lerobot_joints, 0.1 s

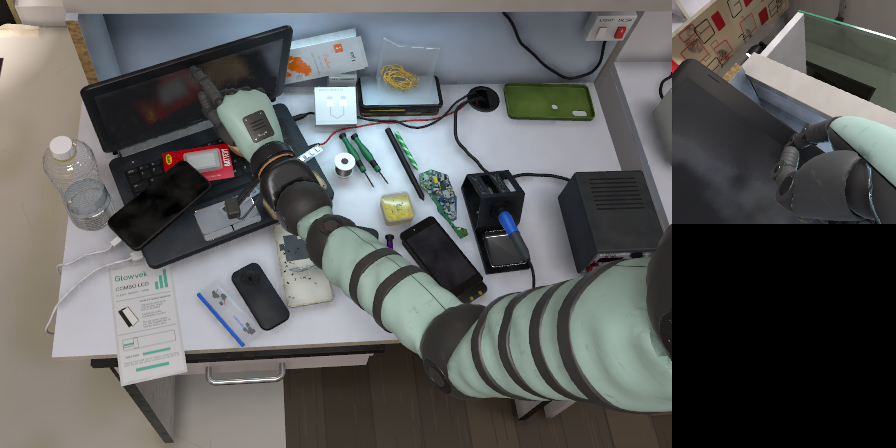R joints -33 11 61 5 18 1, 542 333 166, 71 37 -60, 53 28 80, 0, tips 33 78 95, 27 111 120, 5 41 64, -11 37 59, -27 36 54. Torso joints 402. Base. Camera -125 262 1024, 47 -10 -88, -8 -99 7
{"j1.pos": -32.7, "j2.pos": 10.6, "j3.pos": 61.5, "j4.pos": 5.2, "j5.pos": 18.1, "j6.pos": 1.5, "grip.pos": 0, "thumb_x.pos": 33.1, "thumb_y.pos": 78.1, "thumb_z.pos": 94.6, "index_x.pos": 26.6, "index_y.pos": 111.5, "index_z.pos": 120.3, "middle_x.pos": 5.0, "middle_y.pos": 40.7, "middle_z.pos": 63.6, "ring_x.pos": -11.2, "ring_y.pos": 37.3, "ring_z.pos": 59.0, "little_x.pos": -26.9, "little_y.pos": 36.4, "little_z.pos": 54.0, "t1.pos": 402.2, "forward.pos": 0.0, "left.pos": 0.0, "turn_left.pos": 0.0}

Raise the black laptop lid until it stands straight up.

{"j1.pos": -32.2, "j2.pos": 14.4, "j3.pos": 56.4, "j4.pos": 5.0, "j5.pos": 19.9, "j6.pos": 1.8, "grip.pos": 0, "thumb_x.pos": 33.5, "thumb_y.pos": 78.0, "thumb_z.pos": 94.5, "index_x.pos": 27.2, "index_y.pos": 116.4, "index_z.pos": 118.2, "middle_x.pos": 5.0, "middle_y.pos": 40.7, "middle_z.pos": 63.5, "ring_x.pos": -11.1, "ring_y.pos": 37.2, "ring_z.pos": 59.3, "little_x.pos": -26.6, "little_y.pos": 36.4, "little_z.pos": 53.9, "t1.pos": 402.2, "forward.pos": -0.1, "left.pos": -0.1, "turn_left.pos": 0.0}
